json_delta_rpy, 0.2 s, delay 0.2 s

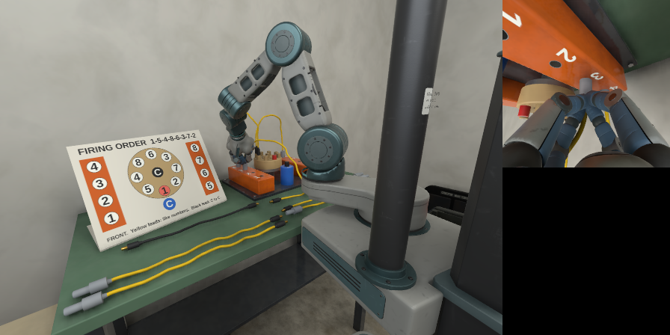R 612 175 123, 58 -31 -76, 80 37 47, 0, tips 0 -4 158, 11 0 160, 0 11 159, -14 0 158. Base. Camera -284 475 355, 90 -33 -27, -36 -93 -5

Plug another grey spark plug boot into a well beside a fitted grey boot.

{"arm": {"position": {"x": -0.6, "y": 0.0, "z": 9.0}, "rotation": {"roll": 0.0, "pitch": -1.3, "yaw": -0.3}, "thumb": {"thumb_x": 0.0, "thumb_y": -18.6, "thumb_z": 9.0}, "index": {"index_x": 20.2, "index_y": 0.0, "index_z": 14.6}, "middle": {"middle_x": 0.0, "middle_y": 19.6, "middle_z": 14.1}, "ring": {"ring_x": -17.6, "ring_y": 0.0, "ring_z": 13.0}}}
